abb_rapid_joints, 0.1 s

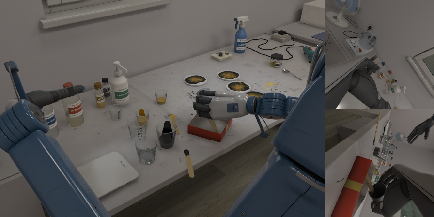R joints -13 29 -22 120 -25 -27 -26, 641 -234 91, 84 -40 -35, 46 89 8, 56, tips 22 27 177, 30 103 178, 6 105 178, -18 99 172, -39 101 155. L joints 12 28 12 110 62 -66 72, 761 332 343, 36 -91 -22, -83 -42 38, 136, tips 21 15 175, 30 -148 177, 6 -149 178, -18 -150 173, -40 -147 146. Torso joints 458. Camera 33 654 752, 59 -61 -53, -73 -69 -3
T_ROB_R: MoveAbsJ [-13.0,29.4,-22.3,120.1,-25.1,-27.0,-26.0], vmax, fine, tool0;
T_ROB_R: g_MoveTo 56.0;
T_ROB_R: Set_thumb [22.0,26.6,176.7];
T_ROB_R: Set_index [30.2,102.9,178.2];
T_ROB_R: Set_middle [5.6,105.0,178.0];
T_ROB_R: Set_ring [-17.6,98.8,172.1];
T_ROB_R: Set_little [-39.3,100.9,155.0];
T_ROB_L: MoveAbsJ [11.9,27.7,12.3,110.3,61.6,-66.4,72.2], vmax, fine, tool0;
T_ROB_L: g_MoveTo 136.3;
T_ROB_L: Set_thumb [21.3,15.4,175.3];
T_ROB_L: Set_index [29.9,-148.4,177.0];
T_ROB_L: Set_middle [5.6,-149.0,177.9];
T_ROB_L: Set_ring [-17.8,-149.9,172.6];
T_ROB_L: Set_little [-39.9,-147.0,145.9];
Set_torso [457.9];

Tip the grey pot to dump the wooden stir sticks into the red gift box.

T_ROB_R: MoveAbsJ [-10.9,30.3,-21.8,118.4,-24.5,-25.9,-25.8], vmax, fine, tool0;
T_ROB_R: g_MoveTo 41.1;
T_ROB_R: Set_thumb [22.7,45.5,173.6];
T_ROB_R: Set_index [29.7,92.2,176.3];
T_ROB_R: Set_middle [5.9,98.0,176.8];
T_ROB_R: Set_ring [-17.5,97.6,171.8];
T_ROB_R: Set_little [-39.3,100.8,155.0];
